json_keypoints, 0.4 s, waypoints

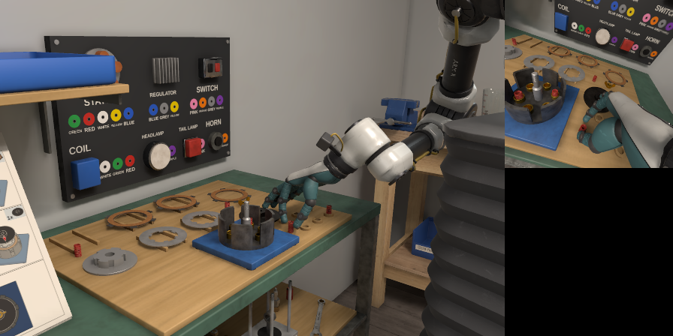R 235 -387 38, 34 3 -94, 15 -99 2, 55, tips 19 31 125, 21 64 126, 4 139 114, -16 134 108, -35 118 91. Base. Camera 834 285 405, -57 -78 -27, -81 59 1
{"arm": {"points": [194.5, -391.3, 150.9, 229.9, -350.2, 37.4, 240.9, -424.5, 38.8], "thumb": [19.4, 31.1, 125.0], "index": [21.1, 63.5, 125.6], "middle": [3.7, 138.8, 114.2], "ring": [-16.0, 133.5, 108.2], "little": [-34.5, 118.3, 91.2]}, "base": [0.0, 0.0, 0.000]}

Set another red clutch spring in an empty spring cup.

{"arm": {"points": [193.5, -390.1, 151.3, 230.0, -352.4, 37.9, 240.1, -421.3, 39.6], "thumb": [19.4, 35.1, 125.0], "index": [21.1, 59.5, 125.6], "middle": [3.8, 138.0, 115.0], "ring": [-16.0, 133.6, 108.1], "little": [-34.4, 118.3, 91.2]}, "base": [-0.1, 0.1, 0.000]}
